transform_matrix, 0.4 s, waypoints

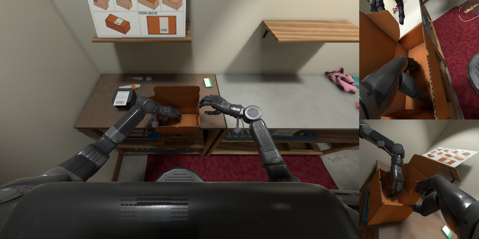R 445 -132 890, 33 59 -74, 35 65 67, 35, tips 15 22 124, 21 70 126, 4 72 125, -12 72 121, -28 75 109. L 428 50 776, 1 0 -100, -29 96 -1, 82, tips 14 2 125, 21 -94 126, 4 -95 125, -13 -97 122, -28 -97 106. Base. Head 0 58. Camera 63 -2 1411, 52 0 -86, 0 -100 0
right matrix: -0.876 0.354 0.327 0.445 0.482 0.649 0.589 -0.132 -0.004 0.673 -0.739 0.890; gripper: 0.035; thumb: 0.015 0.022 0.124; index: 0.021 0.070 0.126; middle: 0.004 0.072 0.125; ring: -0.012 0.072 0.121; little: -0.028 0.075 0.109
left matrix: -0.956 -0.293 0.011 0.428 -0.293 0.956 -0.004 0.050 -0.009 -0.007 -1.000 0.776; gripper: 0.082; thumb: 0.014 0.002 0.125; index: 0.021 -0.094 0.126; middle: 0.004 -0.095 0.125; ring: -0.013 -0.097 0.122; little: -0.028 -0.097 0.106
base: 0.000 0.000 0.000
head: 0.000 1.013

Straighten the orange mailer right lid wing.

right matrix: -0.790 0.434 0.432 0.452 0.613 0.563 0.555 -0.103 -0.002 0.703 -0.711 0.888; gripper: 0.036; index: 0.022 0.073 0.125; little: -0.028 0.074 0.109
left matrix: -0.957 -0.291 -0.001 0.424 -0.291 0.957 0.000 0.055 0.001 0.000 -1.000 0.759; gripper: 0.083; thumb: 0.015 0.002 0.125; index: 0.021 -0.095 0.125; middle: 0.004 -0.096 0.125
